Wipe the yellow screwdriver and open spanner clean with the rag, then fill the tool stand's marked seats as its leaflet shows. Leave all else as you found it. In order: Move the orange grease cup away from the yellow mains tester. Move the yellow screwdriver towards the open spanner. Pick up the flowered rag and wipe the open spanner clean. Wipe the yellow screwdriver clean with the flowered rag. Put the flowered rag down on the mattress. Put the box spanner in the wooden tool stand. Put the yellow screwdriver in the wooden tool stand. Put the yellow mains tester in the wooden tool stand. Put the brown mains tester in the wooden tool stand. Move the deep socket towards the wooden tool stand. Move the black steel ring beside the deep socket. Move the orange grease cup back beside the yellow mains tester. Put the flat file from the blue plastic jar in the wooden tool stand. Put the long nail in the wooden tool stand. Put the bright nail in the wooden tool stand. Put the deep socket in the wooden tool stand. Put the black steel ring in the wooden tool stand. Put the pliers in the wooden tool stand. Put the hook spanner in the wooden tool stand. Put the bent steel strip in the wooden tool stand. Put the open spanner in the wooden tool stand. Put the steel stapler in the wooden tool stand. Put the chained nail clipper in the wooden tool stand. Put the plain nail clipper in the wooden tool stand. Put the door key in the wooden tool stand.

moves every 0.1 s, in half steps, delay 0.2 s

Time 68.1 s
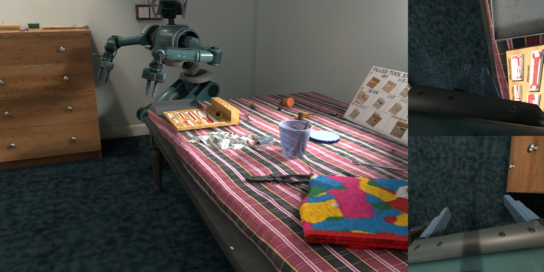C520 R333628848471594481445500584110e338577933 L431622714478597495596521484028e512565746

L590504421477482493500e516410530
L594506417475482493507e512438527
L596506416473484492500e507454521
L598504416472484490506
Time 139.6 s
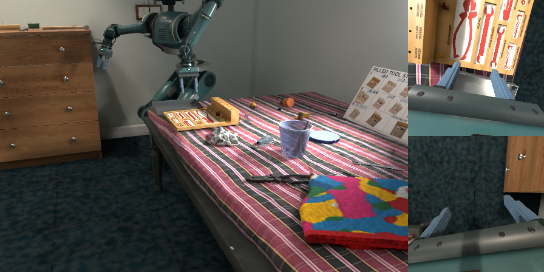C520 R333608849471594481446500584110e340557934 L480620729509595472404501472063e513504761

B464509505
B457511506
B450513507
B445514508
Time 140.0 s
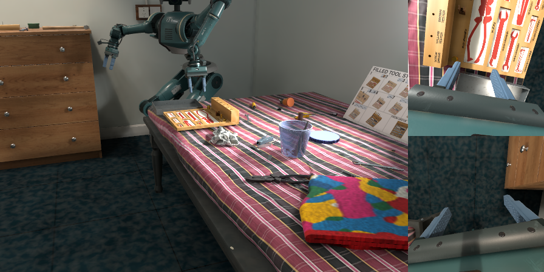C520 R345608851472594481445500583110e350557936 L493621733509595472404501471063e524504765

B441515508
B438516509
B435517509
B434517509
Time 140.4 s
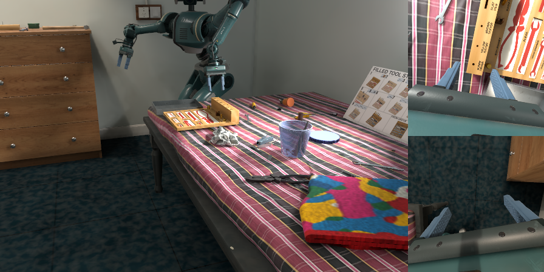C520 R372608858472594480443500582110e378557943 L523620743510595472405501468063e558504777

B434517509
B435517509
B437516509
B441515509
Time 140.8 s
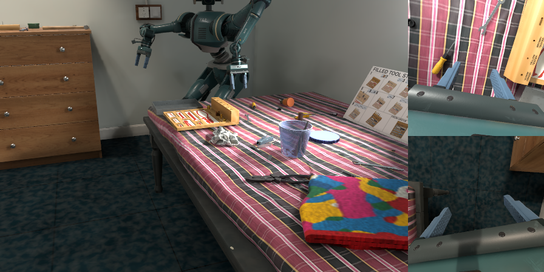C520 R401608865473594480440500580110e405557951 L555620755511595472406501465063e589504790

B446514508
B451513507
B457511506
B464509505
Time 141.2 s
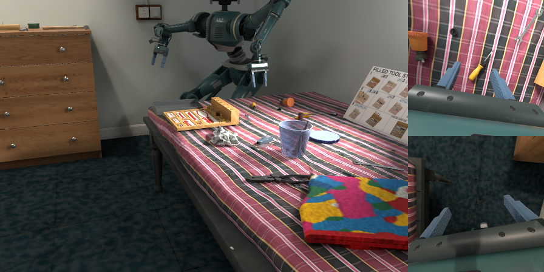C520 R426608872473594479438500579110e427557957 L583620766511595472407500463063e615504801

B472507504
B480505503
B489503501
hold
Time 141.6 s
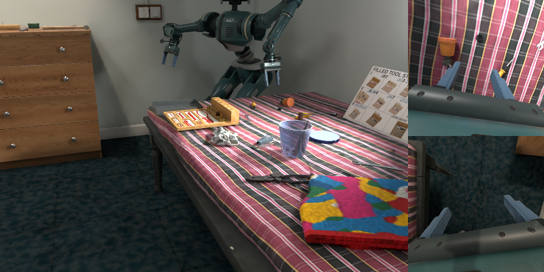C520 R441608876473594478437500578110e438557961 L599620773512595473408500462063e629504808

hold
hold
hold
hold
